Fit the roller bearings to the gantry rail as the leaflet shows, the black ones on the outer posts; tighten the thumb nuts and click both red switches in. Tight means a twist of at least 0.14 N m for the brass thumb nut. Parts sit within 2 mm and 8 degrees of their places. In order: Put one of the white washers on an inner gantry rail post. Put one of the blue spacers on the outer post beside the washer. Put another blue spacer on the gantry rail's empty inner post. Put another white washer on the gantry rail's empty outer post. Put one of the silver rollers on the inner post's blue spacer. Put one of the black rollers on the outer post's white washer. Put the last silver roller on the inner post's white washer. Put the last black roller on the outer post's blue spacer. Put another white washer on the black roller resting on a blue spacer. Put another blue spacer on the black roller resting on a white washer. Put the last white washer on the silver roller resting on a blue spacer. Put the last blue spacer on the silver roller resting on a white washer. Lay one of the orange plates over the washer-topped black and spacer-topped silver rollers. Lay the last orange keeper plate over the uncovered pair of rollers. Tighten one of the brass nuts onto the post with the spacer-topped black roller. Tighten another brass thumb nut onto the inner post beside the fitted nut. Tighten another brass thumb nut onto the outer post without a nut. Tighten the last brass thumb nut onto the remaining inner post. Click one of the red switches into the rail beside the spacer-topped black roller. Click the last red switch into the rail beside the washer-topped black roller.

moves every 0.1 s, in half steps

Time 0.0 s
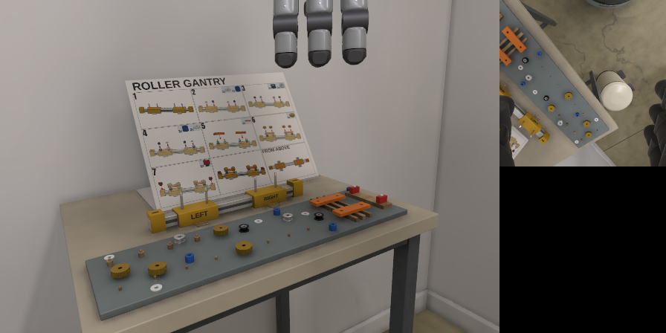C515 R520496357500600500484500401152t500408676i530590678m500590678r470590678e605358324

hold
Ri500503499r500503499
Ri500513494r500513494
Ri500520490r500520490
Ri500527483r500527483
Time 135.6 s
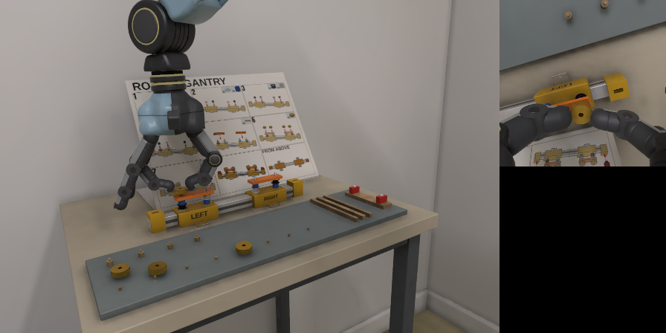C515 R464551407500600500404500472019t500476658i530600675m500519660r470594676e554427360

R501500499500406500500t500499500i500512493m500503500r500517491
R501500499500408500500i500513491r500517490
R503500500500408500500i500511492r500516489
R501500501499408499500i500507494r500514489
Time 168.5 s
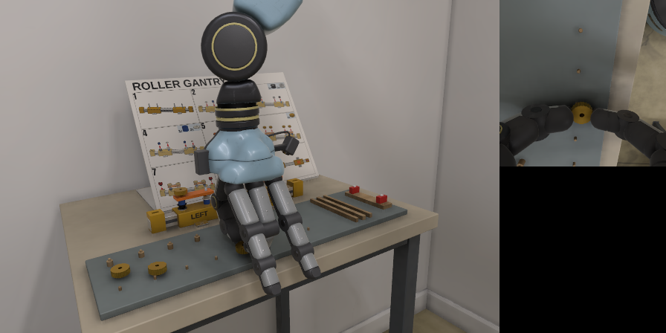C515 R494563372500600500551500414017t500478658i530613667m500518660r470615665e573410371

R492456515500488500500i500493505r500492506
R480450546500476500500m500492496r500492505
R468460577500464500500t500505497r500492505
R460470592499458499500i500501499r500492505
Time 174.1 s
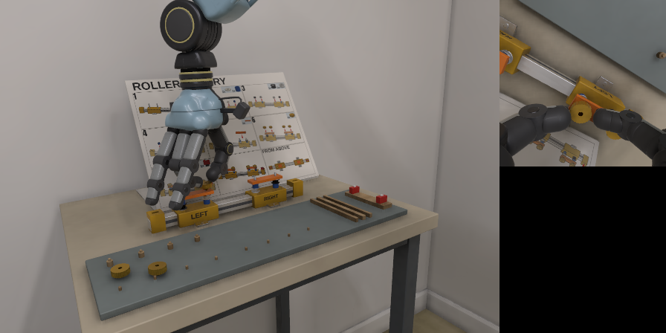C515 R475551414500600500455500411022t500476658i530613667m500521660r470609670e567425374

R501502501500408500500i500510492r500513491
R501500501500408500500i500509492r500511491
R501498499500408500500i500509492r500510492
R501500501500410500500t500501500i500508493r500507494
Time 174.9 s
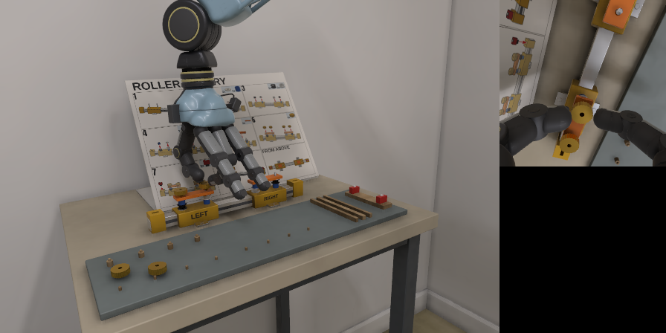C515 R476551414500600500577500436022t500476658i530622659m500522660r470625657e574431384

R499502499500416500500e529540536
R500500500500442500500
Re514522517
R499500499499496501500
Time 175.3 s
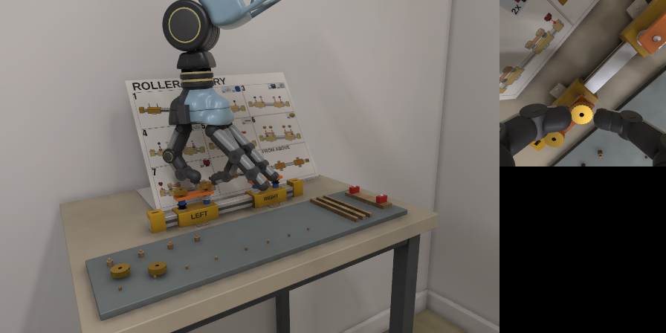C515 R476551414500600500594500466022t500476658i530623659m500522660r470625657e578437389

hold
hold
R500498500500504500500t500501500i500502498m500499500
R500498500500506500500t500504500m500495500
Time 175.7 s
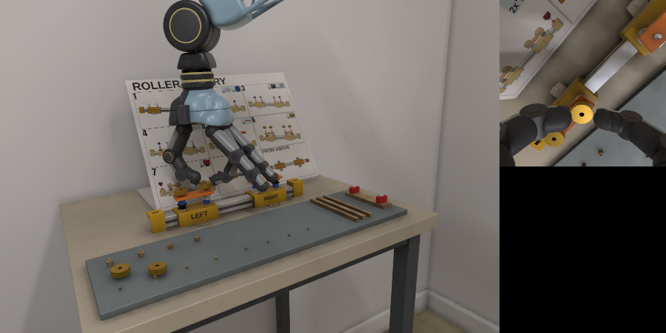C515 R476551414500600499594500465021t500477658i530623659m500521660r470625657e578438389

R500498500500514500500t500505500
R500500500501528499500i500502498m500495500
R501500499501552499500t500500499m500499499
R501502499500576500500t500501498i500501499m500496497r500498502
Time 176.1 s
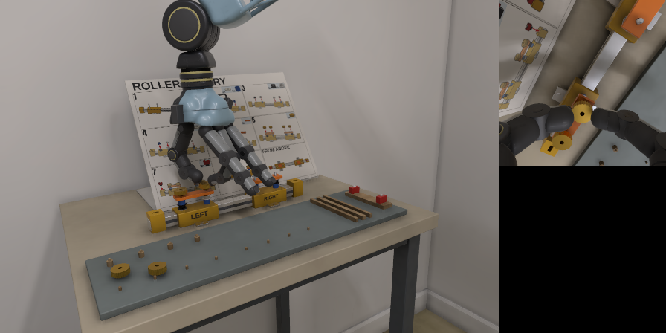C515 R476551414500600500580500440017t500478658i530622660m500519661r470625657e577436388

R501502499500588500500t500503497i500498502m500493496r500494505
R500500500500590500500t500505497i500494505m500492496r500493506
R499498499500590500500i500492507r500492506e488484484
R499498499500590500500t500505498i500492506r500492506
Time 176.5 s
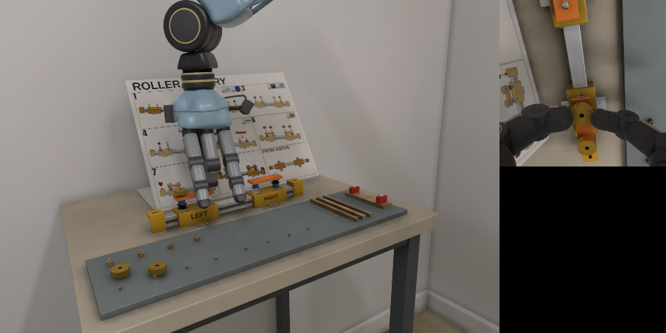C515 R476551414500600500534500406017t500478658i530616665m500518660r470618663e575432385

R499498499501590499500i500494505r500492506
R497500497501590499500i500494504r500492505
R497500497500590500500i500496503r500492505
R499500499500590500500r500492505e485488481
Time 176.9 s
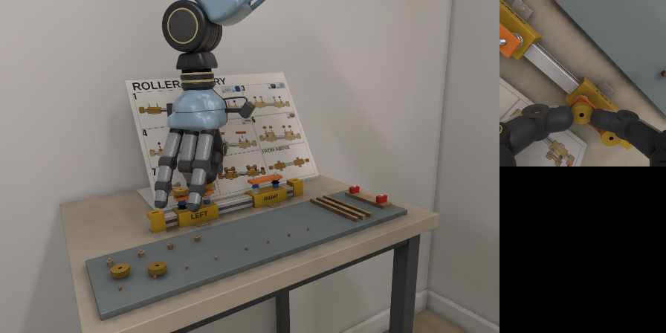C515 R475551414499600500460500408017t500478658i530606672m500518660r470606671e571428380

R499500499500592500500r500492505
R499500499500592500500
R497500500500592500500
R497500500500594500500
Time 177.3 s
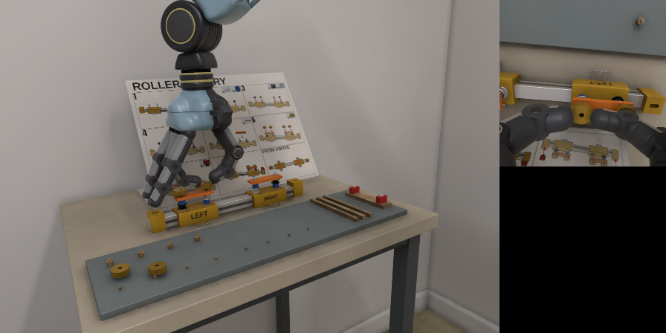C515 R475551414500600500411500454017t500478658i530607671m500518660r470600675e567425375

R497500500500594500500
R497500500500582500500
R499500501500548500500
hold
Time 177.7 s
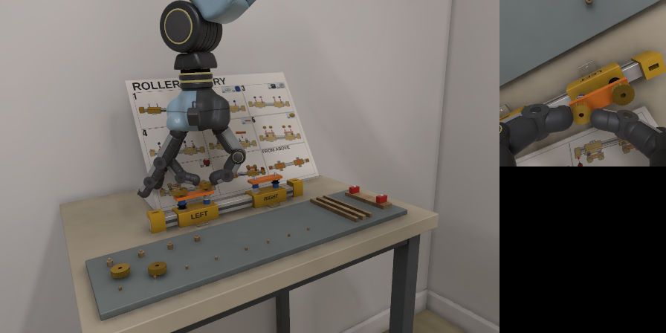C515 R475551414500600500400500500017t500478658i530607671m500518660r470599675e564423370

R500500500
hold
Rt500503498m500495498
R500500500500492500500t500501500m500499500
R500500500500478500500t500499500m500501500
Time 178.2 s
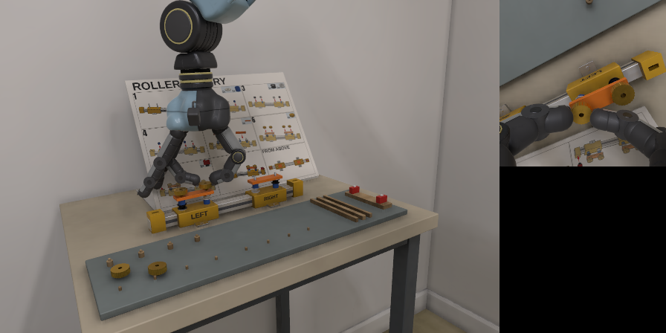C515 R475551414500600500400500498017t500478658i530607671m500518660r470599675e564423370

R500500500500448500500e514508520
R501500499500420500500t500498500m500502500
R501500499500408500500m500502500
R501500499500408500500i500505497m500503500r500507496
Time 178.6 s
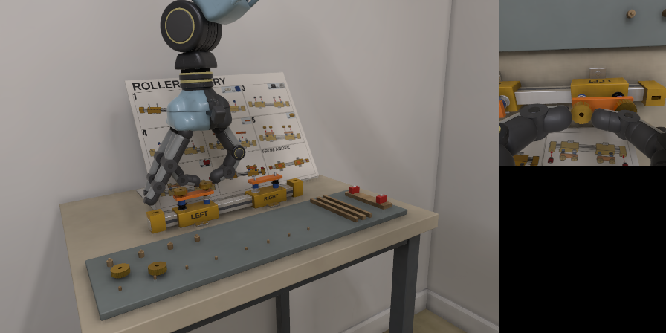C515 R475551414500600500414500450020t500476658i530607671m500520660r470599675e567425374

R500500500500408500500i500511492r500514491
R501500501500408500500i500511492r500514491
R503500500500408500500i500511491r500514490e520518528
R503500500500408500500i500506495r500512490
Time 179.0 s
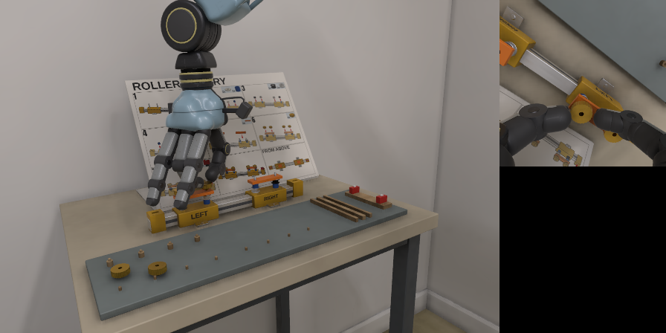C515 R475551414500600500465500406023t500476658i530618663m500522660r470615665e571428380

R501500501500410500500i500505496r500509492
R500498503499410501500i500505496r500506495
R500500500499412501500
R501502501500412500500
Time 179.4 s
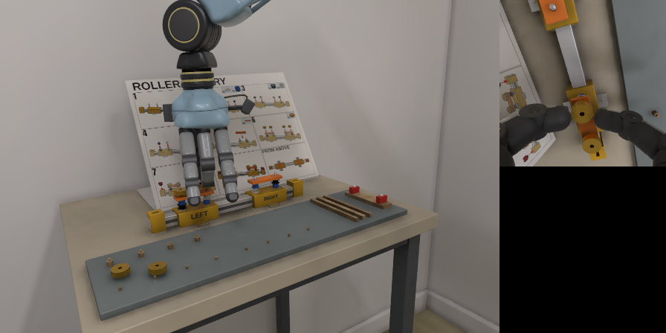C515 R476551414500600500523500403023t500476658i530623659m500522660r470624657e575432384

R500500500500412500500
R500500500500412500500i500501499e524538532
R501502501500410500500e538566549
R500502503499414501500e542582554
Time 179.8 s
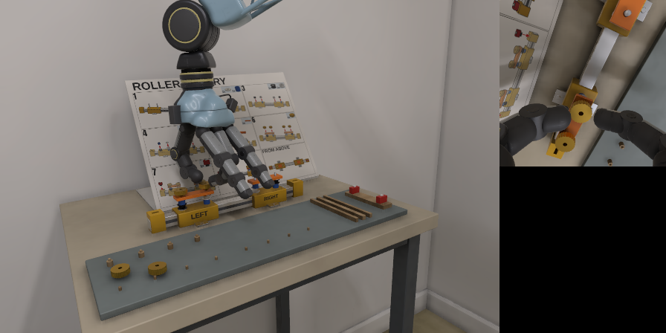C515 R476551414500600500583500444023t500476658i530625657m500522660r470625657e579440391

R499500501499444501500e530558535
R500500500500478500500
hold
hold
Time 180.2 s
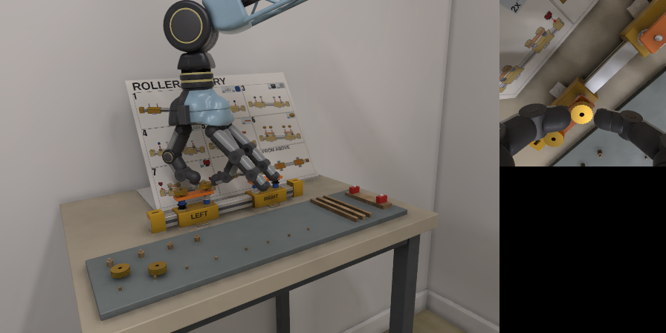C515 R476551415500600500594499467023t500476658i530625657m500522660r470625657e583447395

R500500500500504500500t500502500m500499500
R500498500500508500500t500505500m500495500
R499498499500516500500t500505500
R501500499500526500500t500504500m500495500
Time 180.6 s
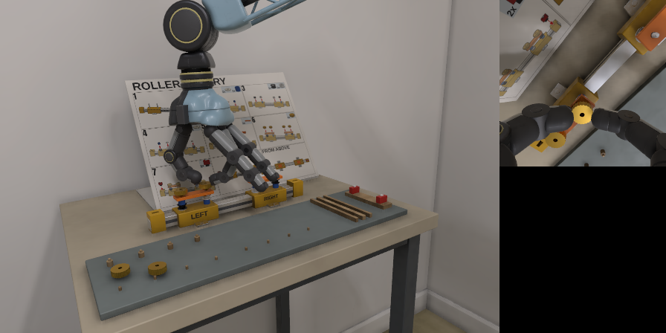C515 R476551415500600500592500461017t500479658i530625657m500519660r470625657e583447395

R501502499500550500500t500500499m500499499e485464481
R501502499500574500500t500501498i500498502m500496498r500498502e476444468
R499500499501584499500t500504497i500493506m500494497r500494505
R500498500501586499500m500492496r500493506
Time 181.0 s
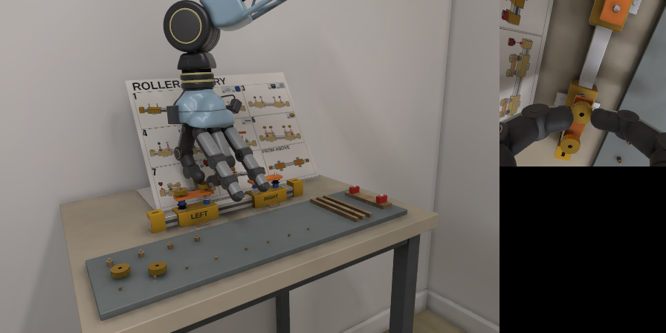C515 R476551414500600500564500423017t500478658i530623659m500518660r470622659e579439390

R500498500500586500500i500492506r500492506
R500498500500588500500t500505497i500492506r500492506
R500498500500590500500i500492506r500492506
R499498499501590499500i500492505r500492505e488484484
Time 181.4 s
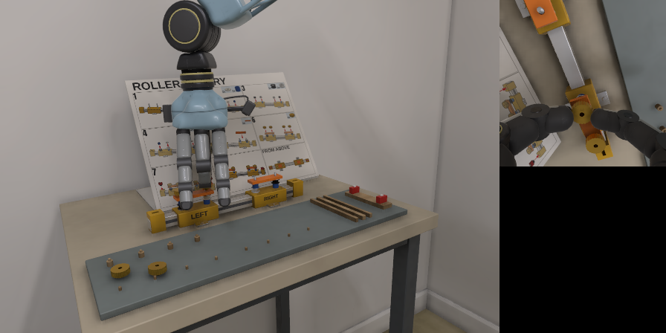C515 R475551414500600500504500400017t500478658i530613667m500518660r470613667e576434386

R500498497501588499500i500492505r500492505
R500500497500588500500i500492505r500492505
R499500499500590500500i500492505r500492505
R499500499500590500500
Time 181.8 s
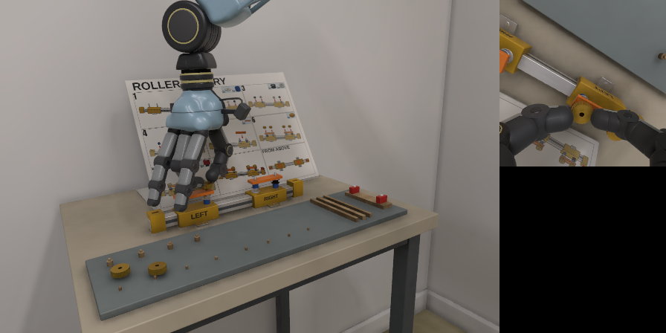C515 R475551414500600500442500419017t500478658i530603673m500518660r470603673e573431382

R499500499500590500500
R499500499500590500500
R499500499501590499500e484488480
R499500499501590499500
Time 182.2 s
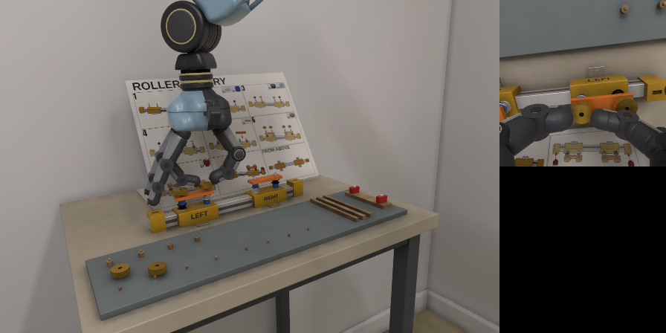C515 R475551414500600500404500472017t500478658i530600675m500518660r470599675e569427378

R499498499500562500500
R499498499500526500500
hold
hold
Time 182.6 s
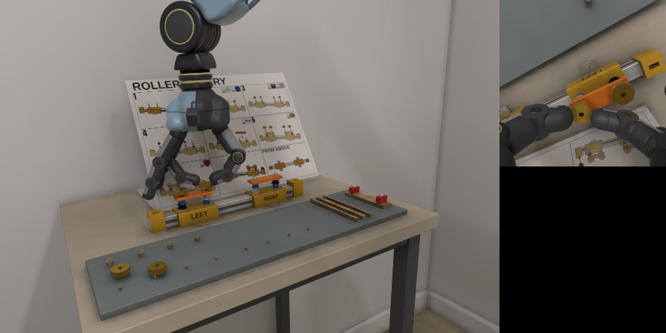C515 R475551414500600500400500501017t500478658i530600675m500518660r470599675e568426376

R500498497500492500500t500505498m500493497
R500498497500482500500t500502499m500497499
R500498497500452500500t500499500m500501500
R500500497500422500500
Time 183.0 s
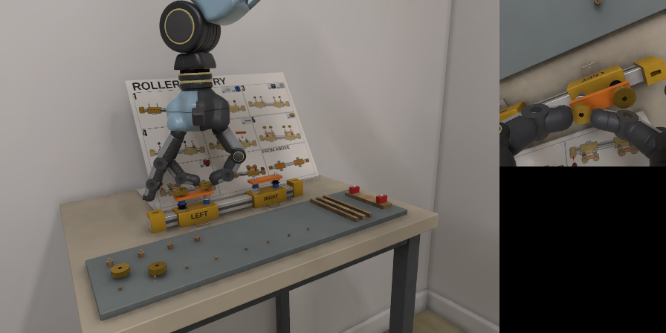C515 R475551414500600500401500484017t500477658i530600675m500518660r470599675e568427377

R501500501500408500500t500499500m500502500
R501500501500408500500t500499500m500502500
R501500499499410501500i500507496m500503500r500507496e522518526
R503498500499412501500i500514491r500514491
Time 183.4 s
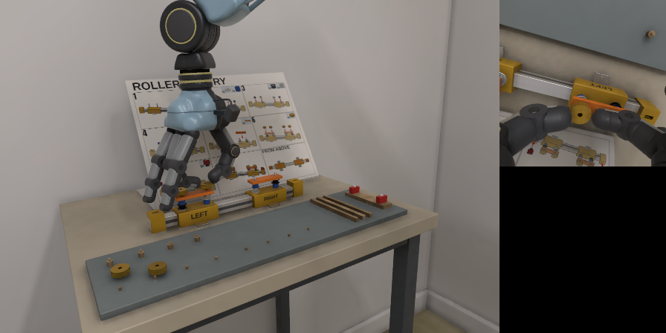C515 R475551413500600500432500426021t500476658i530601674m500520660r470601674e572430381

R503500503500412500500i500514491r500514491
R501500501500410500500i500514490r500513490
R499502499500410500500i500512491r500512491e514522520
R501500501500412500500i500509493r500509492
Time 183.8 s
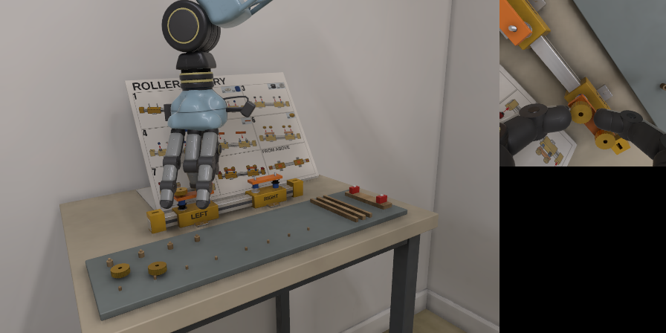C515 R475551414500600500492500400022t500476658i530619662m500522660r470618662e575433386

R501500501500412500500r500506495e522530526
R500500500499412501500i500502498
R501500501499412501500e519534526
R500500500500414500500i500502498r500505496e526552533
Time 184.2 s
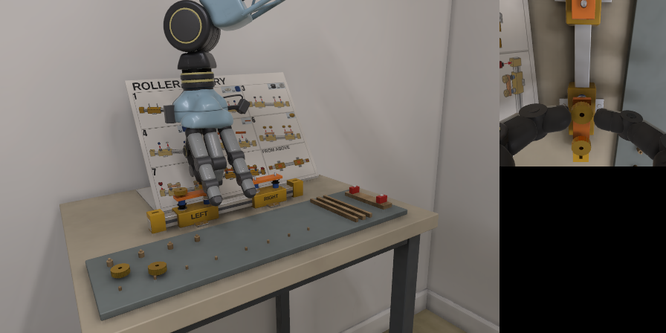C515 R476551414500600500547500412023t500476658i530623659m500522660r470621660e579440391

R500502500500414500500i500503497e534578542
R499502501499412501500r500502498e536592541
R499502501499422501500e532584531
R500500500501456501500i500504496
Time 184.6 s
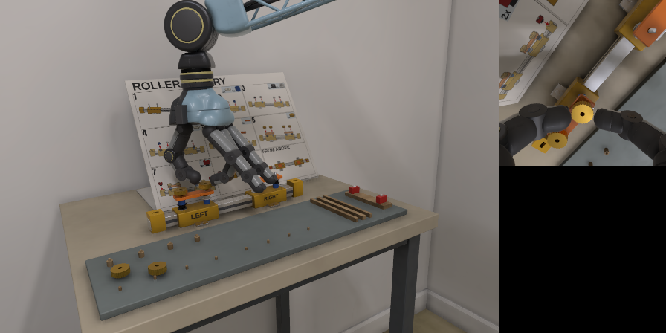C515 R476551415500600499593500464023t500476658i530622660m500522660r470625657e586457398

hold
R499500499500500500500
hold
R500500500i500503497
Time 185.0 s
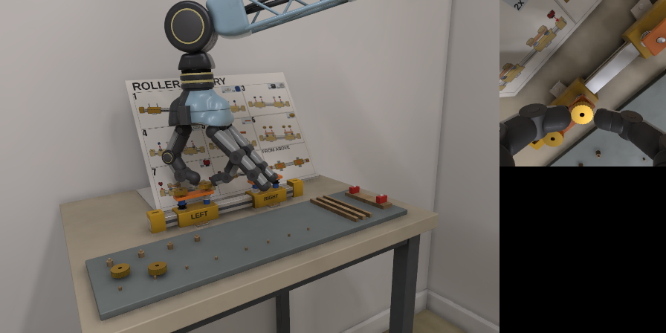C515 R476551415500600499595500469023t500476658i530622659m500522660r470624657e586458399

Rt500503499m500498500
R500498500500502500500t500505499m500495500
R500500500500508500500t500505500
R500500500500516500500t500504500m500495500e501504501
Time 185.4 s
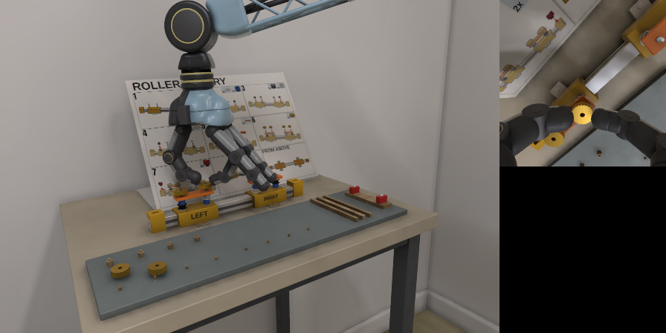C515 R475551415500600499594500467017t500479658i530621660m500519660r470624657e586458399

R501500499500532500500t500500499i500503497m500498499e496492498
R500502497501558499500t500501498i500501499m500495497r500496503e485454484
R500502497501580499500t500503497i500497502m500493496r500493506e470418468
R500500497500590500500t500504498i500494505r500492506e462404456
